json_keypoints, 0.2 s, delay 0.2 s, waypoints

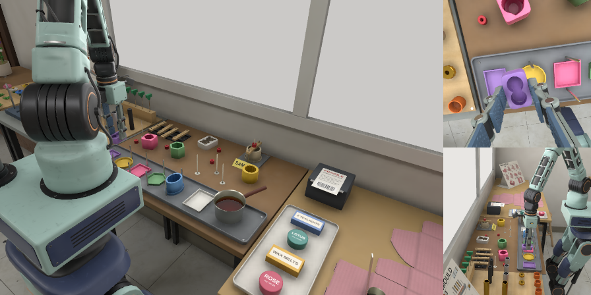R 347 305 120, 0 -1 -100, 13 -99 1, 37. Base. Camera -229 -519 634, 72 47 -52, 56 -83 3
{"arm": {"points": [346.4, 306.4, 240.4, 342.8, 333.1, 120.0, 350.4, 276.3, 120.8]}, "base": [0.0, 0.0, 0.000]}

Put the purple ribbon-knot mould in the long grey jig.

{"arm": {"points": [331.8, 349.8, 193.5, 331.2, 375.2, 73.3, 331.7, 323.3, 73.6]}, "base": [0.0, -0.1, 0.000]}
